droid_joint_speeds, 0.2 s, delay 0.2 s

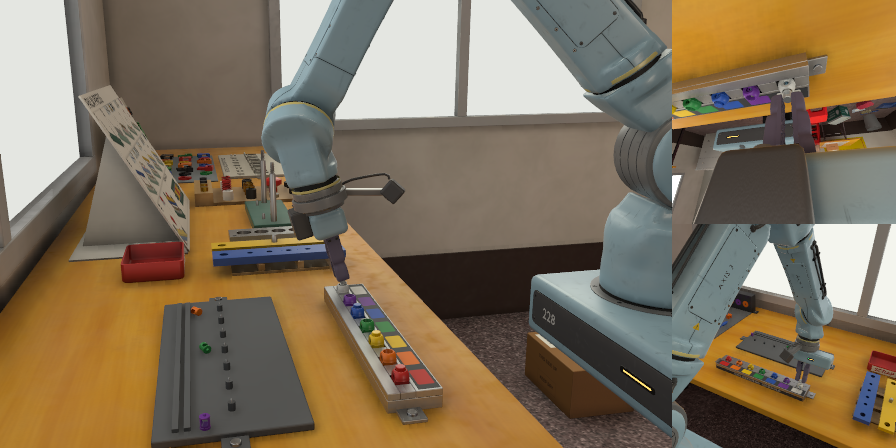R joints 12 36 -4 117 -15 49 -26, 449 -115 52, -26 0 -97, -1 -100 0, 8. Torso joints 450. Base. Camera 626 693 321, -20 -95 -24, -98 21 -1

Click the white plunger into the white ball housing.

[0.15, -0.17, 0.12, 0.40, 0.35, -0.93, 0.13, 1.00, 0.000, 0.000, 0.000, 0.00]
